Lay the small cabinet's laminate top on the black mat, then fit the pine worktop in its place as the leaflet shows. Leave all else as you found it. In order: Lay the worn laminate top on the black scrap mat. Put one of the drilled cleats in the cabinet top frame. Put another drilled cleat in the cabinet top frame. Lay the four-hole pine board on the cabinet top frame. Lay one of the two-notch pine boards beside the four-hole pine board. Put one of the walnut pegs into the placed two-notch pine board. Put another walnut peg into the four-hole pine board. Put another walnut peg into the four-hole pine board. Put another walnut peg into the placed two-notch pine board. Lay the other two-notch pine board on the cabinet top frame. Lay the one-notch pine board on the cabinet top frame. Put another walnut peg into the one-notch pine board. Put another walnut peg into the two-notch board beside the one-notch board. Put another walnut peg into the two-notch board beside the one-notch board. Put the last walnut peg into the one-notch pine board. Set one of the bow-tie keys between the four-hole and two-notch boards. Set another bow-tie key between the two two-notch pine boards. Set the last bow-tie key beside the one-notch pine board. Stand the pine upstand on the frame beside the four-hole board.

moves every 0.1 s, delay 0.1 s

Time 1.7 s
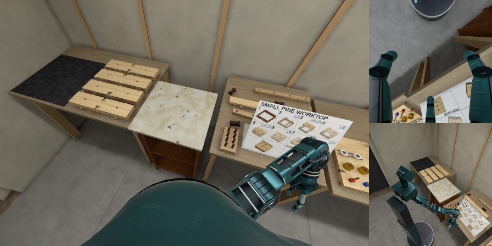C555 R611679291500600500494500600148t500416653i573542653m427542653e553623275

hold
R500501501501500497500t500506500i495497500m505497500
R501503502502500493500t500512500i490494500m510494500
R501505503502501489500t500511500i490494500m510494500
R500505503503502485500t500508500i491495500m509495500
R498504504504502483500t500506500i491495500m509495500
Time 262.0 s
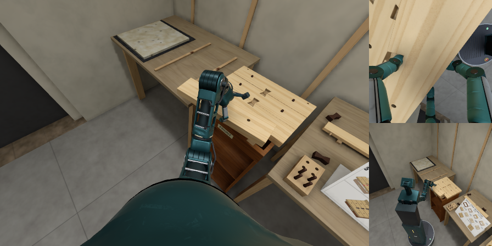C555 R539635358507599507432510428087t500431651i536521652m461522651e512628298

R523522492501508499500t501537498i480476490m500481498
R508526496t501537498i480476490m500481498
R500521499t501537498i480476490m500481498
R498514500t501537498i480476490m500481498
R498507500t501537498i480476490m500481498
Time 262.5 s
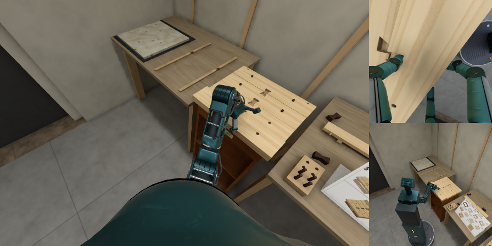C555 R551648355508599506423510437087t500431651i536521652m461522651e515633291

R499502499t501537498i480476490m500481498
Rt501537498i480476490m500481498
Rt501537498i480476490m500481498
R499497499t501537498i480476490m500481498
Rt501537498i480476490m500481498
R500497500t501537498i480476490m500481498
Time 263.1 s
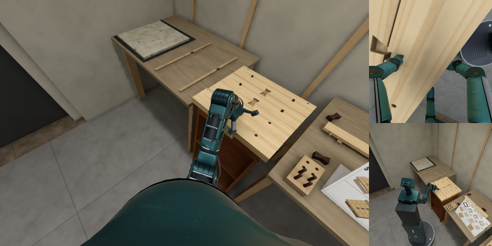C555 R551651355509599506424511436087t500431651i536521652m461522651e515634289

R503500501502500499500t501537498i480476490m500481498
R504503503t501537498i480476490m500481498
R504504502t501537498i480476490m500481498
R503501502t501537498i480476490m500481498
R502500501t501537498i480476490m500481498
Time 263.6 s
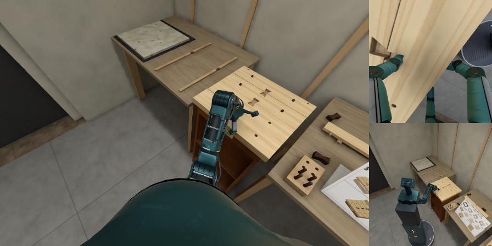C555 R552653356509599507424511436087t500431651i536521652m461522651e515634289

R500499500t501537498i480476490m500481498
Rt501537498i480476490m500481498
R500498499501500499500t501537497i480476490m500481498
Rt501537497i480476490m500481498
Rt501537498i480476490m500481498
R500501499500500500500t501526500i484484494m501487499
Rt501508501i496495499m500496500
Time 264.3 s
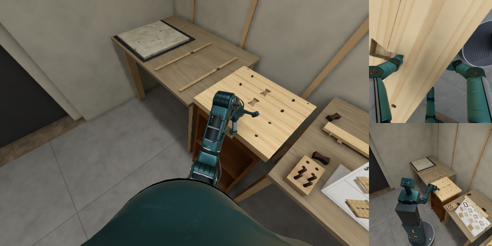C555 R553654357509599507423512437086t500431651i536521652m461522651e515634289

Rt500499500i501500500m499500500
Rt500499500i501501500m499501500
R500500500t500499500i502501500m498501500
Rt500499500i502501500m497502500
Rt500498500i508505500m492505500
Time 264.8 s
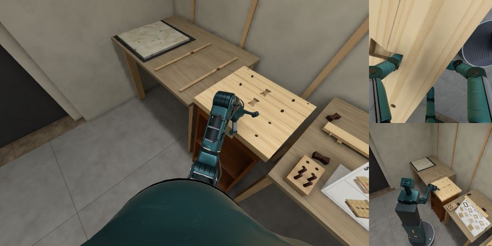C555 R553654357509599507423511437091t500427651i537521652m460523651e516634289

Rt500494501i520512500m481511501
Rt500492501i527515499m479512500
Rt500490501i522513500m482511500
Rt500498502i512507500m490506500
Rt500500501
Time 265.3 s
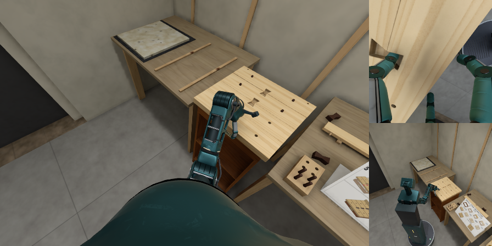C555 R553654357509599508423512437135t500418652i563537652m438536652e516634289

Rt500499499i500500501
Rt500498499i499500500
hold
hold
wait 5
R500487500
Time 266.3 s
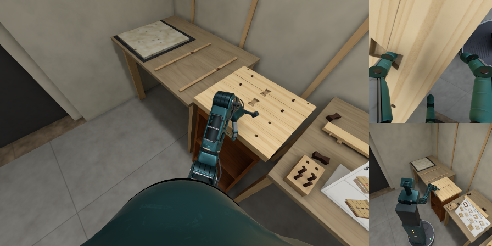C555 R553654357509599507423512437142t500416652i567539652m433539652e516634289

R502473499500501500500
R507463494500504501500
R514461487500507501500t500502500
R526470477499510502500t500504500
R535483468498511502500t500505500i497498500m503498500
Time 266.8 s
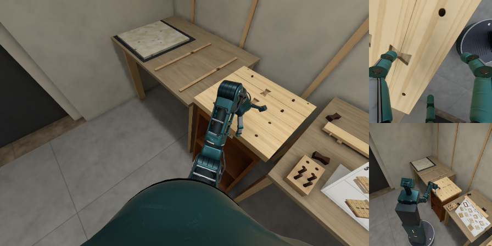C555 R556640354509599508420511441142t500416652i567539652m433539652e519629294

R540493464498511502500t500509500i492496500m508496500
R540497463499511502500t500513500i489494500m511494500
R540499463499510502500t500511500i489494500m511494500
R539501463499510501500t500508500i489494500m511494500
R539502463498510501500t500506500i489494500m511494500
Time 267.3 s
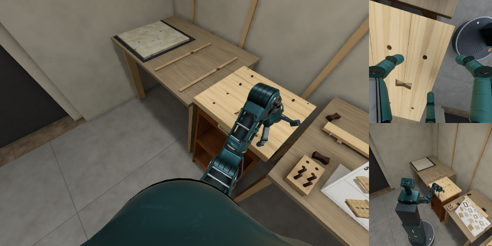C555 R576635335505600504409507458116t500431652i556532652m444532652e532628290

R539503463498510501500t500506500i489494500m511494500
R539503463499510501500t500508500i489494500m511494500
R539504462499510501500t500509500i489494500m511494500
R539505462499510501500t500510500i490494500m510494500
R538508463499510501500t500509500i490494500m510494500
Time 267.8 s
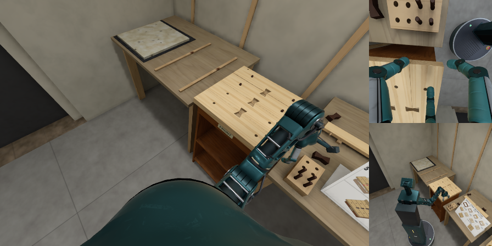C555 R598637314503600501403503476083t500443652i540523652m460523652e544627280

R535512466500510501500t500510500i490494500m510494500
R530515470500510501500t500512500i490494500m510494500
R519516480500508501500t500512500i490494500m510494500
R510514490500505500500t500512500i491495500m509495500
R504510496t500512500i496497500m504497500
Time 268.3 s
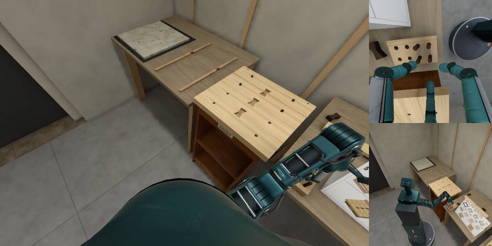C555 R615643298500600500400500494048t500460652i525514653m475514652e551626272

R501506499499501500500t500512500i497498500m504498500
Ri499500500m501500500
R500500500t500505498i490494496m510494496
Rt500501500i499499500m501500500
Rt500503499i497498499m503498499
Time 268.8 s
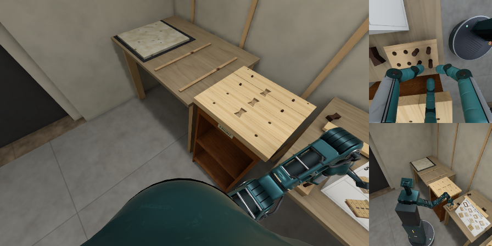C555 R616647297500600500400500497026t500476652i518510652m483510652e551626271

R499501500t500500501i504502502m496502502
R500508500t500501500i499499500m501499500
R501515500t500508497i490494495m510494495
R501518500t500500501i500500499m499500500
R500517500t500499502i505503502m495503502
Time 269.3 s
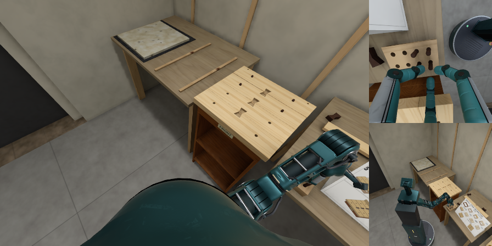C555 R616650296500600500400500497018t500479651i514508651m486508651e550627270

R500513500t500497502
R500509500
R500505500
hold
hold
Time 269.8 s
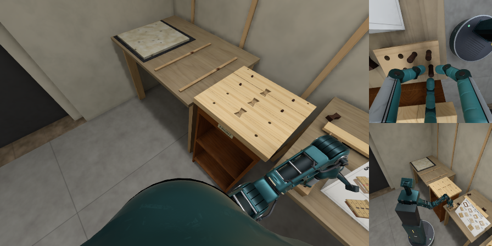C555 R617656296500600500400500497026t500478653i518511653m482511653e548629269

Rt500503500i497498500m503499500
Rt500505500i495497500m504497500
Rt500505500m505497500
Rt500505500i495497500m505497500
Rt500505500i495497500m505497500
Rt500505500i495497500m505497500
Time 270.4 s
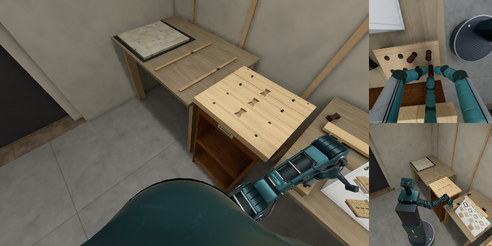C555 R617656296500600500400500497015t500484653i513508653m486508653e547630269

Rt500505500i495497500m505497500
Rt500505497i493496496m507496496
Rt500514492i481489487m519489487
Rt500522485i472484476m528484476
Rt500524484i470483474m530483474
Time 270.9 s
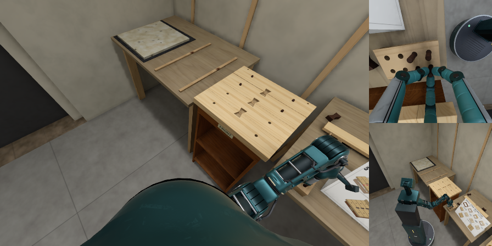C555 R617656296500600500400500497006t500488652i510506653m490506653e548630269

Rt500523485i471483476m529483476
hold
hold
R500489500
R500478500
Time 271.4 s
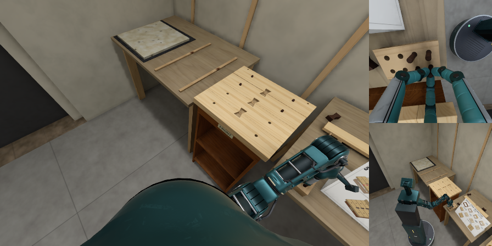C555 R617656296500600500400500497005t500489652i509505652m491505652e547630269

R500470500
R498466501
R493461509500496500500
R486460518500492500500
R477468529499489500500
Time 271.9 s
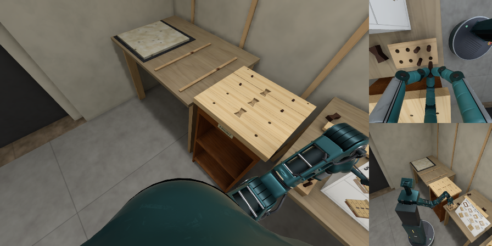C555 R615640298500600500400500494005t500489652i509505652m491505652e552624273

R470478538499488501500
R466485542499488501500
R465488543500488501500
R465489542500489501500
R465489542501489500500
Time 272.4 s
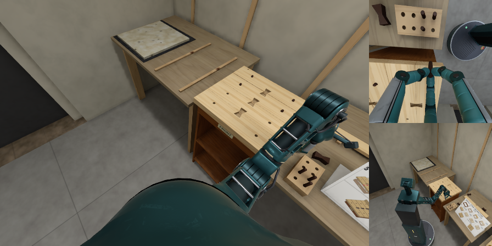C555 R599628318500600499404500473005t500489652i509505652m491505652e549619285

R465490542501489500500
R465490541500489501500
R466491539500489501500
R469492536501490500500
R477494526501493500500
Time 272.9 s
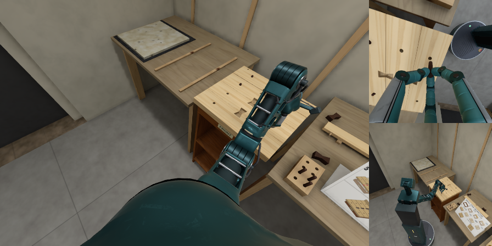C555 R580622340500600499412499453005t500489652i509505652m491505652e540615299

R485495517501495500500
R492497510
R496499504
hold
R500500500500499500500
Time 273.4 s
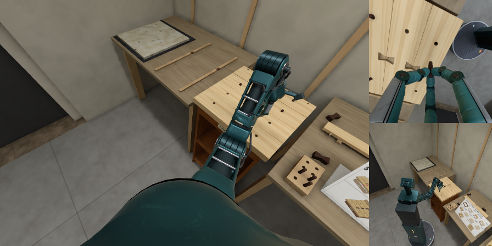C555 R572620349500600500416500446005t500489652i509505652m491505652e535613304

R500500500
hold
R499500502
R492501510
R484502519500499501500
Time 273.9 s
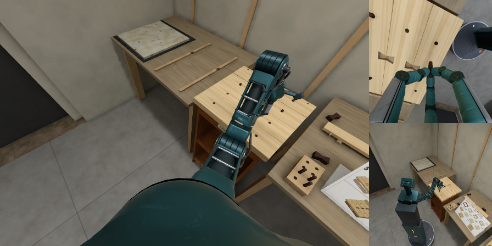C555 R572620350500600500416500445005t500489652i509505652m491505652e535613304

R475504529500498501500
R469504537500498500500
R467504540500498499500
R466505540501498500500
R466506539501498500500
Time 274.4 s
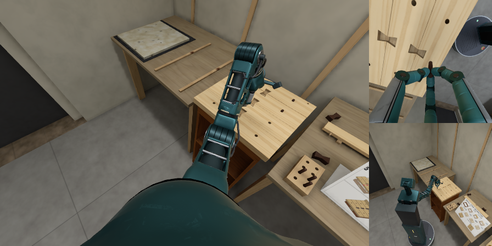C555 R559622366500600499418499443005t500489652i509505652m491505652e526609311

R467507538501498500500
R469509535501497500500
R473511530
R483512520501499499500
R491511511
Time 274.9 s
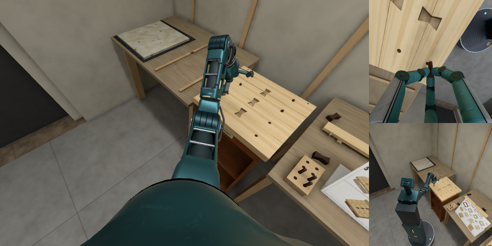C555 R541627385500600500420499440005t500489652i509505652m491505652e516601319

R496508504500499500500
R499505501
hold
hold
hold
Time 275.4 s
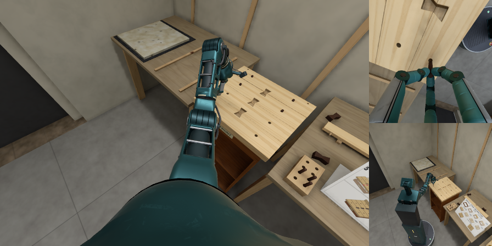C555 R539630388500600500421500439005t500489652i509505652m491505652e514601319

R500508500501500500500
R500517500
R500518500
R500513500
R500509500
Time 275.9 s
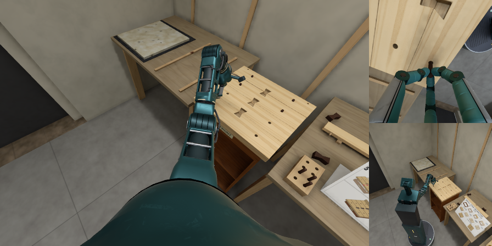C555 R539636389500600500421500439005t500489652i509505652m491505652e513604318

R500506500
hold
hold
hold
R500509500
R500518500
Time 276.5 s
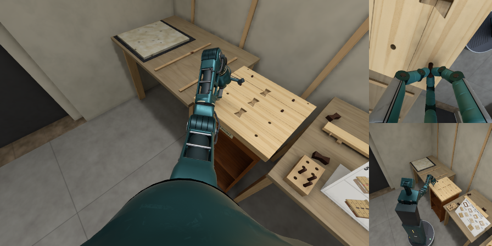C555 R539639389500600500421500439005t500489652i509505652m491505652e513605317

R500519500
R500515500
R500510500
R500505500
R500502500
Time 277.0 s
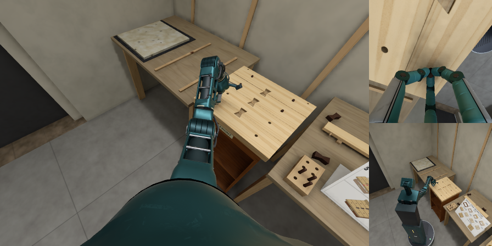C555 R539647389500600500421500439005t500489652i509505652m491505652e513608315

hold
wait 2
Rt500512494i484491490m516491490
Rt500501500i499500500m501500500
Rt500499500i501500500m499500500
Rt500499499i501500499m499500499
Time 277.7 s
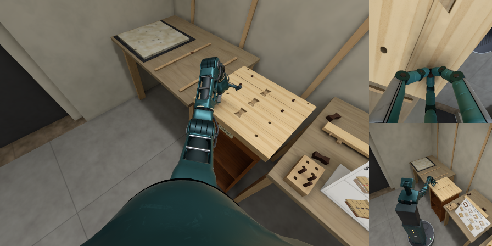C555 R539647389500600501421501439007t500488652i510506653m490506653e513608315

Rt500498499i501501499m499501499
Rt500498499i502501499m498501499
Rt500493500i507504500m494504500
Ri506503500
Rt500496501
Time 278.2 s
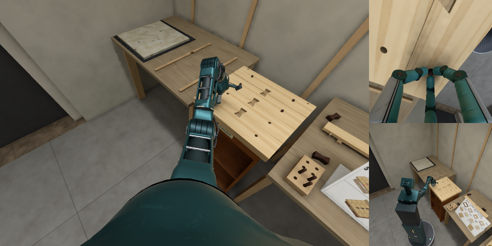C555 R539647389500600501421501439015t500484651i514508652m486508652e513608315

hold
hold
hold
R500492500
R500485500
R500483500
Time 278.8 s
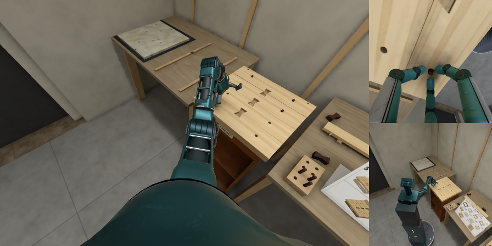C555 R539646389500600500421500439024t500480652i518510652m482510652e513608315

R500485499
R500491500
hold
hold
Rt500503500i498499500m502499500
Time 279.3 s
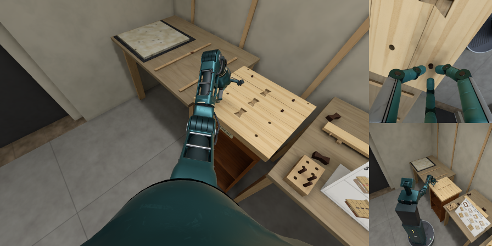C555 R539640389500600501421501439024t500480652i518510652m482510652e513606317

Rt500505500i497498500m504498500
Rt500505500
Rt500505500i496498500m504498500
Rt500505500i496498500m504498500
Rt500505500i496498500m504498500
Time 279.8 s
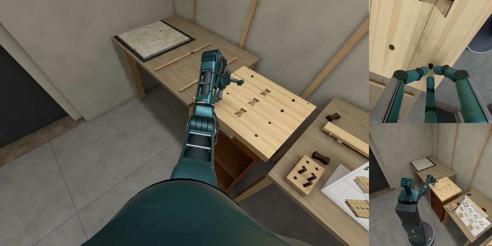C555 R539640389500600501421501439014t500486652i514508652m486508652e513606317

Rt500505500i496498500m504498500
Rt500505500i496498500m504498500
Rt500505500i496498500m504497500
Rt500504500i496498500m505497500
Ri496497500m505497500
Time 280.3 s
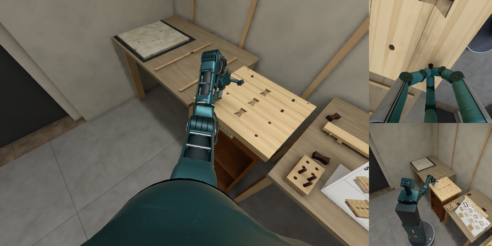C555 R539640389500600501421501439001t500493653i509505653m491505653e513606317

R500504500i495497500
R500508500t500506497i494497497m506496496
R500510499t500505497i495497497m506497496
R500510500
R500509500t500506497i494497496m507496496
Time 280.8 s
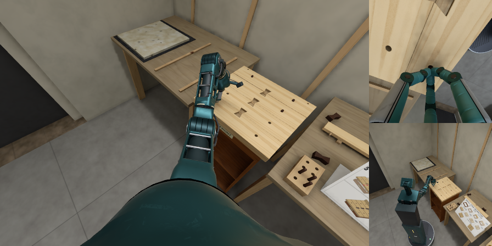C555 R539644388500600500421500439000t500493653i507504653m493504653e513607316

R500508500i494497497
R500507500
R500506499t500510495i490494494m512493493
R500507499t500515493i485491490m516491490
Rt500511494i488493492m513492492
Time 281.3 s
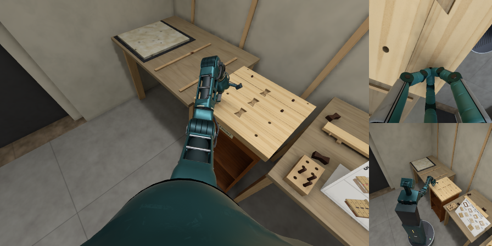C555 R539646389500600501421501439000t500494653i507504653m493504653e513608316

Rt500512494i487492492m514492491
Rt500512493i486492491m515491490
R500505500
R500497500t500505496i492495494m509495494
R500488500t500493499i504502498m496502498
R500481500t500487500i513507500m487507500
R500481499t500485500i513507501m487508500
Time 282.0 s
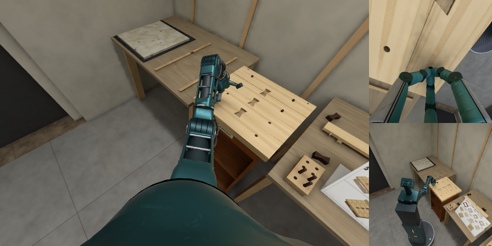C555 R539644388500600501421501439000t500492652i507504652m493504652e513607316

R500489499m490506501
Rt500495500
R500500501
hold
hold
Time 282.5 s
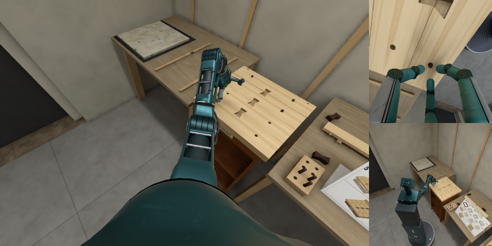C555 R539639388500600501421501439029t500477652i520511653m480512652e513605317

hold
R509499491500502500500t500502499i497499499m502499499
R520499482499505500500t500506498i492495497m508496497
R529499473499508500500t500502499i497498499m502499499
R535498467499509500500t500506498i492496497m508496497
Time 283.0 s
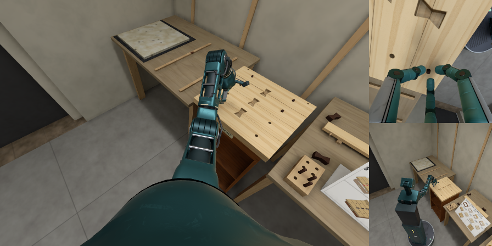C555 R545638383500600500418500443021t500481651i516509651m484509651e516607315

R538498463499509501500t500498502i503502502m497502502
R538497463498510501500t500497502m497502502
R538497463498510500500i505503502
R538498463499510500500
R537498462499509500500
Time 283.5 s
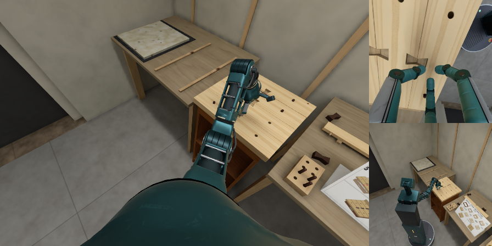C555 R565637363499600499409499459025t500479653i518510653m482510652e526614307

R537498462499509500500
R537498463499510500500
R537498462499510500500
R537498462499510500500
R537498462499509500500
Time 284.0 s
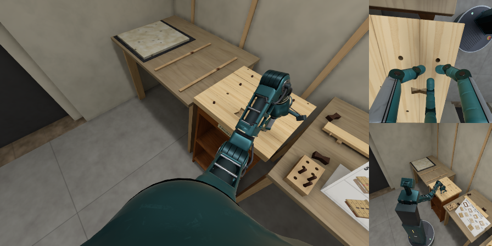C555 R586636343499600498403498476026t500479653i518511653m482510652e537618298

R536498462500509499500
R536499461500510499500
R536500461500510499500
R536501462500510499500
R536504462500511499500
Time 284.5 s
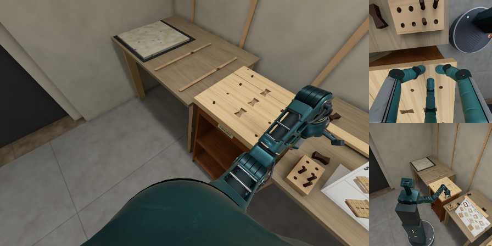C555 R606635321499600499400499494026t500479653i518511653m482510652e548618288

R535507462500511499500
R530514466501511499500
R525519472501510499500
R516518482500507499500
R507514491500505499500
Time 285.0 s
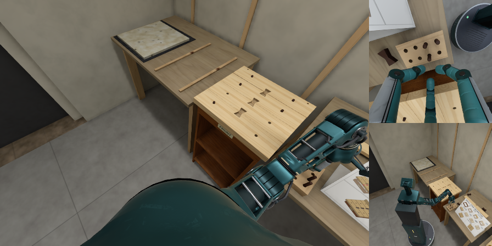C555 R622642304499600500401499514026t500479653i518511653m482510652e556618278

R502510497
R501506499
R500503500500501500500
hold
hold
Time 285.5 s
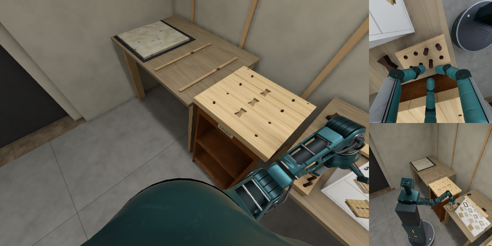C555 R624646302500600500402500518026t500479653i518511653m482510652e556619276

hold
hold
hold
R499499500
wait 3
R500508500
R499516500
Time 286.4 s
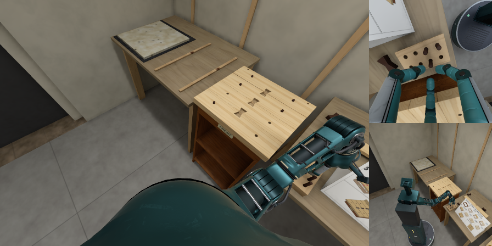C555 R623646302500600500402500518026t500479653i518511653m482510652e555619276

R499519500
R500517500
R500513500
R499510500
R500505500
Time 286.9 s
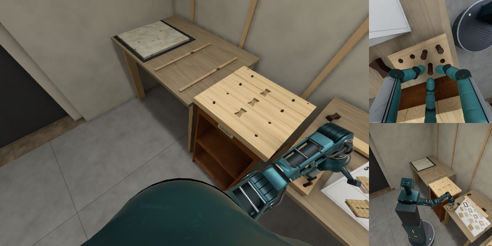C555 R623655302500600500402500518026t500479653i518511653m482510652e553622275

hold
hold
Rt500504500i497499500m502499500
Rt500506500i496497500m504498500
Rt500506500
Rt500506500i495497500m504498500
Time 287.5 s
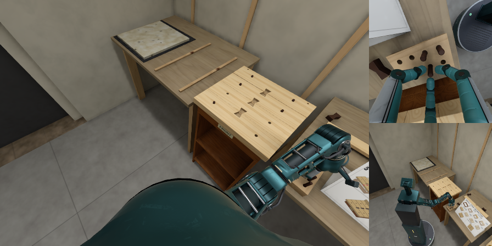C555 R623656302500600500402500518021t500482653i516509653m483510652e553623275

Rt500506500i495497500m504498500
Rt500506500i495497500m504498500
Rt500506500i495497500m504498500
Rt500505497i493496496m506497497
Rt500514491i482489487m518490488
